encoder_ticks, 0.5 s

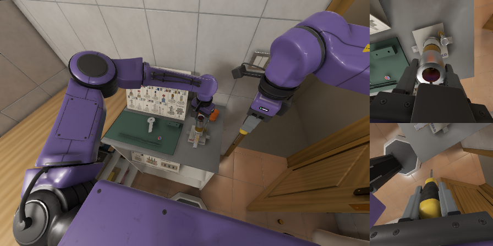R joints 145 40 67 115 98 107 -39, 377 -118 357, 0 0 -100, 94 -33 0, 30. L joints 114 16 60 89 -41 -82 60, 508 33 159, 0 0 -100, -44 -90 0, 50. Torso joints 804. Base. Head 14 54. Camera 121 18 660, 56 14 -81, 25 -97 0
3693,2506,2806,3358,3166,3265,1601,30,3350,2230,2728,3062,1583,1114,2726,50,804,0,0,2048,2210,2668

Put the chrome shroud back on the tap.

3693,2506,2806,3359,3165,3264,1602,20,3309,2246,2778,3058,1551,1069,2505,39,805,0,0,2048,2208,2667
